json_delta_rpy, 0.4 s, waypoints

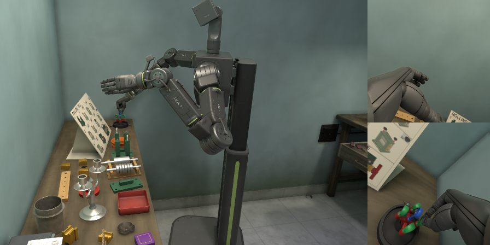R 607 -366 88, 6 0 -100, 100 0 6, 0, tips 12 34 104, 14 44 106, 6 37 55, -9 33 50, -18 34 45. L 418 362 444, 63 -71 -31, -75 -67 1, 81, tips 13 10 103, 18 -89 104, 3 -90 105, -11 -90 102, -24 -88 86. Base. Camera 83 1465 689, 6 -94 -33, -100 -8 5

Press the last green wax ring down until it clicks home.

{"right": {"position": {"x": -12.7, "y": 16.3, "z": 57.4}, "rotation": {"roll": 4.9, "pitch": 0.9, "yaw": -0.2}, "grip": 0.68, "thumb": {"thumb_x": 1.4, "thumb_y": -41.2, "thumb_z": -0.4}, "index": {"index_x": -1.3, "index_y": 41.9, "index_z": -0.9}, "middle": {"middle_x": 0.0, "middle_y": -0.1, "middle_z": 6.0}, "ring": {"ring_x": 0.1, "ring_y": 1.1, "ring_z": 4.2}, "little": {"little_x": 1.1, "little_y": -1.5, "little_z": 2.6}}, "left": {"position": {"x": 3.6, "y": -2.2, "z": -0.1}, "rotation": {"roll": 0.0, "pitch": 0.1, "yaw": 0.0}}, "base": {"forward": 0.0, "left": 0.2, "turn_left": 0.0}}
